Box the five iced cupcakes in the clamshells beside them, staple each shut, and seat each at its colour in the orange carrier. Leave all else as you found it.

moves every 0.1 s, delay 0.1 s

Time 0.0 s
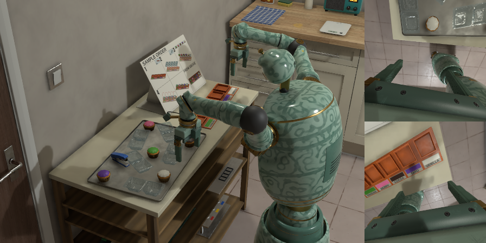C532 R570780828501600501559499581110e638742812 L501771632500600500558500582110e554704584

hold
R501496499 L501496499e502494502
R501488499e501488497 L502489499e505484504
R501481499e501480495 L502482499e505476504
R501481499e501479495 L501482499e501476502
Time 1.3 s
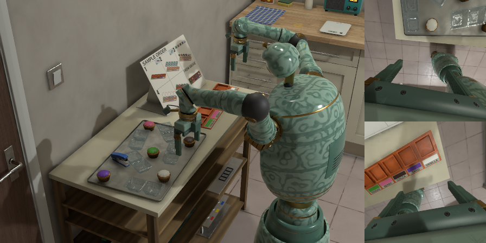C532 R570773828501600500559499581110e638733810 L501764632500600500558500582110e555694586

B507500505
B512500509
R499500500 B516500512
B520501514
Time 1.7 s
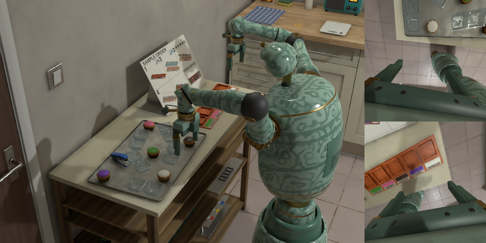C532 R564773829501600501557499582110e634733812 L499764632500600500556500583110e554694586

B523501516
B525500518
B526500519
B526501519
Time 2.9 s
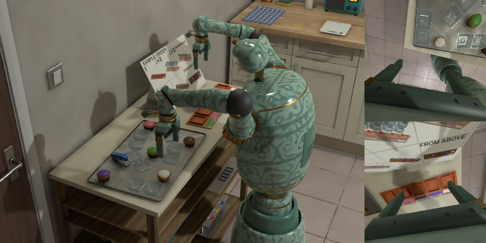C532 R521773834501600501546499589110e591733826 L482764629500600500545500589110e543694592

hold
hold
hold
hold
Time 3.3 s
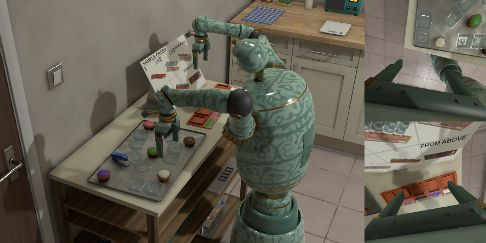C532 R520773834501600501546499589110e590733826 L482764629500600500545500589110e542694592

hold
L502500497501499500500
L502502494503497499500e503509490
L503505491504495499500e503517482
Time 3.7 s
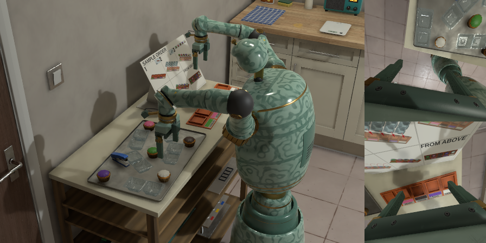C532 R520773834501600501546499589110e590733826 L482764629500600501544499590110e543694592

L504509489505493498500e503523477
L506512489507492498500e504529474
L506515490508492497500e502535472
L506519493508492495500e498541472
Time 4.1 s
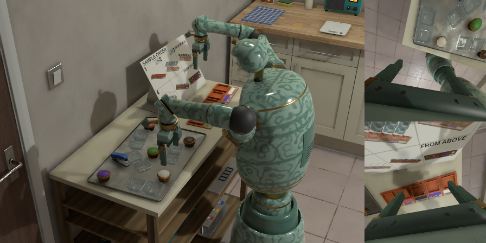C532 R520773834501600500546499589110e590733826 L484769624502599510534490593110e544703582

L505522497508493494500e492547474
L504525503507495494500e487550477
L502525510506498494500e480551482
L500524516504500495500e473550489
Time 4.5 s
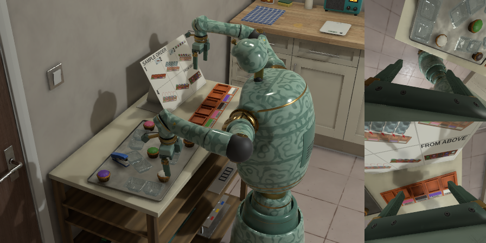C532 R520773834501600500546499589110e590733826 L486779624509597522524476594110e542723571

L497522521502503496500e468547495
L495518525500505498500e463541502
L494514527498506499500e460533508
L492510527495506501500e459524512
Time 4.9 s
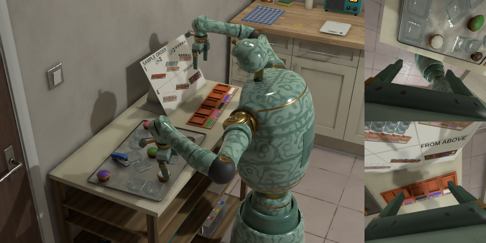C532 R520773834501600501546499589110e590733826 L484788634515596524527473592110e529743569

L490506525493506504500e460516515
L490501523493506506500e463509518
L490498520492506507500e467504519
L490496517492505507500
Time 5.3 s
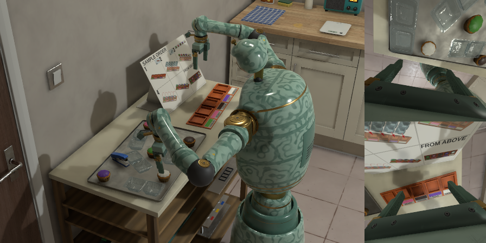C532 R520773834501600501546499589110e590733826 L480790644512599513537484592110e512750575

L490495514493504507500
L492495510494503507500
L494495507495502506500
L497496504e493492505
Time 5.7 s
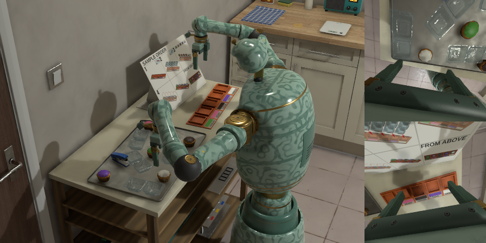C532 R520773834501600501546499589110e590733826 L476788650502600502543497590110e501751582

L499498502499500501500
hold
hold
hold
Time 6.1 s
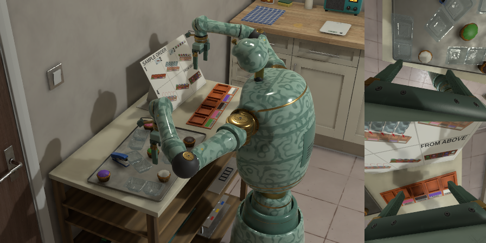C532 R520773834501600501546499589110e590733826 L475788651500600500543500590110e499749584

Le501495498
hold
R500500497 L500501499
R498504484500498500500 L500509499
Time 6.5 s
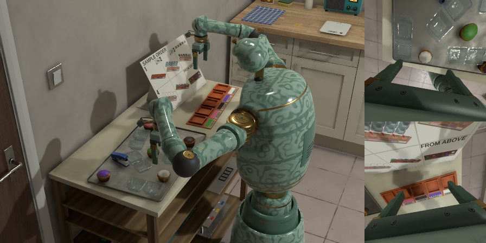C532 R520773834501600501546499589110e590733826 L475787651500600500543500590110e499747584

R496507469500496500500 L500516499
R494511453500494500500 L500524499500500501500
R493513442500493500466 L501528499500500501460
R492515437499492500500 L500525499500500501460
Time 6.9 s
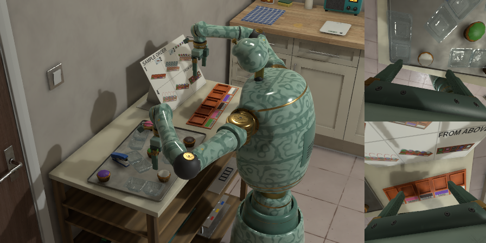C532 R518777819500600501540499592110e589733826 L475796650500600500543500590110e500749583

R492516436499492500500 L500517500501500500466
R492516436499492499500 L500508500
R492515436500492500500
R492515435500492500500
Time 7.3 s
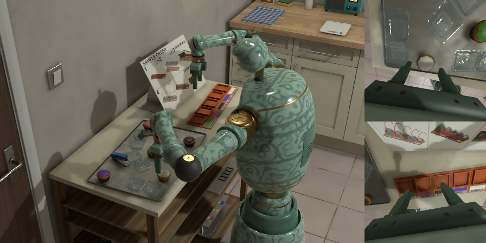C532 R515783792501600501529499596076e581732823 L475802650500600500543500590068e501751582

R491515436499492500500
R491515436499491500500
R491516436499491500500 L501500500
R491516436499492500500e456506470
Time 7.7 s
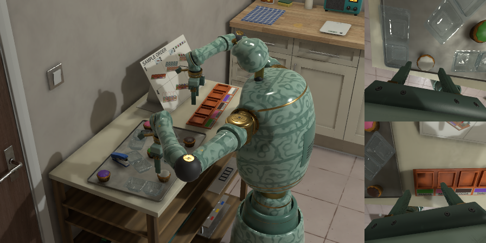C532 R511790765501600501517499599076e565732816 L475802650500600500543500590068e501751582

R491515436499492500500e457507466
R491515436500492501500e458508461
R491514436500492501500
R492516436499492501500
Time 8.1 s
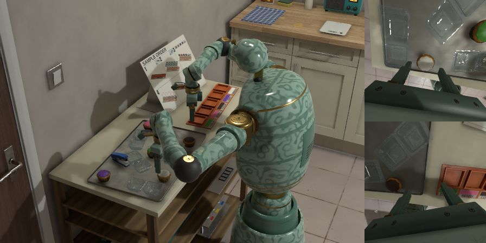C532 R507797738500600501505499600076e547734801 L475802650500600500543500590068e501751582

R491515440499492501500
R492511453499494501500
R495507467499496500500
R498503483
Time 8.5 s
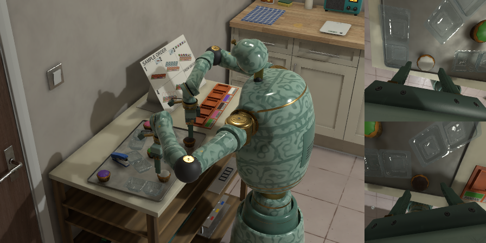C532 R504802716500600501495499600076e534737782 L475802650500600500543500590068e501751582

R499501494
hold
hold
R499510502500499501500 L502500500499500500508
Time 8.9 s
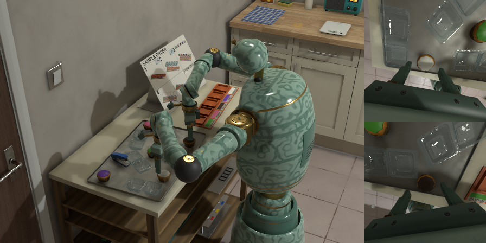C532 R504803713500600500494500600076e532738778 L475802650500600500543500590068e501751582

R497519503 L504500501
R498522502
R499519500
R500514500
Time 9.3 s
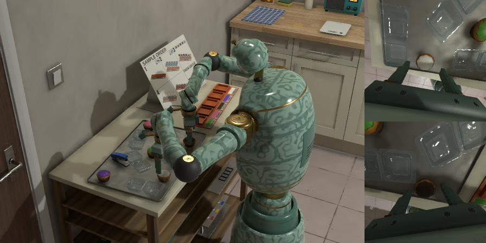C532 R503810714500600500494500600076e532742779 L476802651500600500543500590076e501752583

R500509500
R501504500e500507501
R501501500
hold
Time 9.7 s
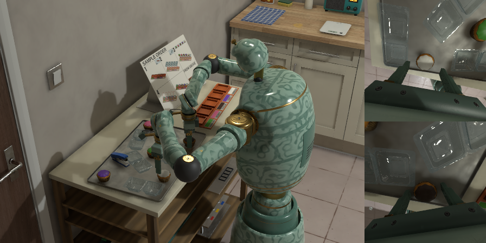C532 R503814714500600500494500600076e532746779 L476802651500600500543500590076e501751583

R500500500500500500479
hold
hold
hold
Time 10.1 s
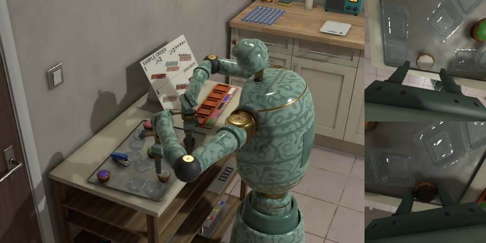C532 R503814714500600500494500600055e532747779 L476802651500600500543500590076e501751583

R501499500500500500497
R501499500500500500497
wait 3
R500499500500500500497
R500499500500500500496 L501499500
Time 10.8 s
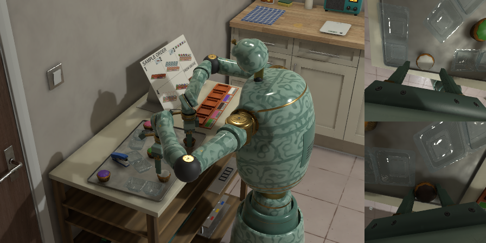C532 R503814714500600500494500600052e532747779 L476802651500600500543500590076e501751583

hold
hold
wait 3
R501500500500500500503
hold
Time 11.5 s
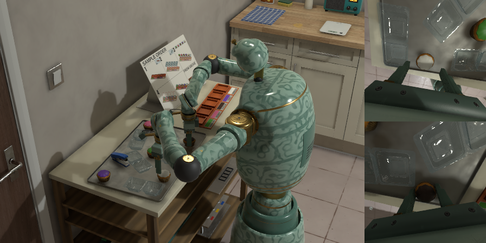C532 R503814714500600500494500600049e532746779 L476802651500600500543500590076e501751583

R500497500
R500488500
R498478501500502500497
R487477507500510500509
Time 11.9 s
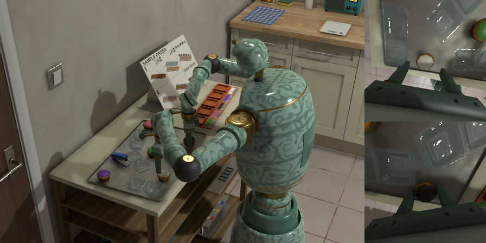C532 R503812714500600500494500600052e532745779 L476802651500600500543500590076e501751583

R472481514500520500490
R461489520500527500500
R457496522500529501500 L500500500
R470499516500521501505
